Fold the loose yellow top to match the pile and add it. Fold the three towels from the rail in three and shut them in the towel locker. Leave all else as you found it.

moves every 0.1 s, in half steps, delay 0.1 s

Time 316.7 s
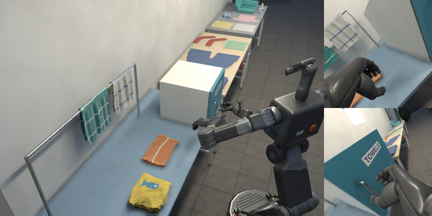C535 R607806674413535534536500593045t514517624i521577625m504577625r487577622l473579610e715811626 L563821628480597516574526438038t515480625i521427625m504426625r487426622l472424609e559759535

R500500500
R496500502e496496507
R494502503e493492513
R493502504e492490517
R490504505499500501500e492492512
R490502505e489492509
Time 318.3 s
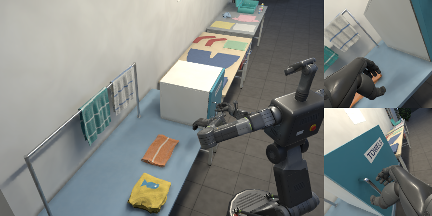C535 R600809677412534534536500593045t514517624i521577625m504577625r487577622l473579610e710805634 L563821628480597516574526438038t515480625i521427625m504426625r487426622l472424609e559759535

R492502503501500501500e489492506
R492502503e489492506
R492502503e488490507
R492502506e486488509
R493502504e488488510
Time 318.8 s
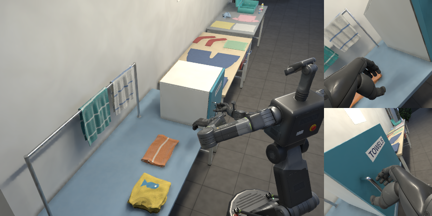C535 R597810678412533534536500593045t514517624i521577625m504577625r487577622l473579610e708804635 L563821628480597516574526438038t515480625i521427625m504426625r487426622l472424609e559759535

R494502503
hold
R503498500
hold
hold
hold
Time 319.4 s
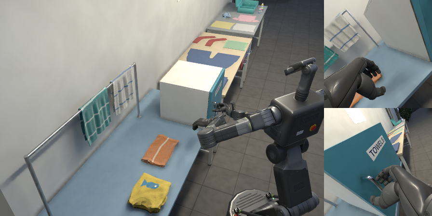C535 R596811679412534534536500593045t514517624i521577625m504577625r487577622l473579610e707802637 L563821628480597516574526438038t515480625i521427625m504426625r487426622l472424609e559759535

Rt501503500i500498500m500498500r500497500
Rt501506500i500496500m500495500r500494500l500497499
Ri500496500
Rt500504500i500496500m500495500r500494500l500496500
Rt500504500i500496500m500495500r500494500l500494500
Ri500496500m500495500r500494500
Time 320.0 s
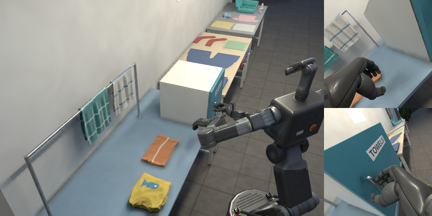C535 R596811679412534534536500593033t515524624i521572625m504571625r487569622l473575609e707802637 L563821628480597516574526438038t515480625i521427625m504426625r487426622l472424609e559759535

Rt500504500i500496500m500495500r500494500l500495500
Rt500504500i500496500m500495500r500494500l500495500
Rt500504500i500496500m500495500r500494500l500495500
Rt500504500i500496500m500495500r500494500l500495500
Rt500504500i500496500m500495500r500494500l500495500
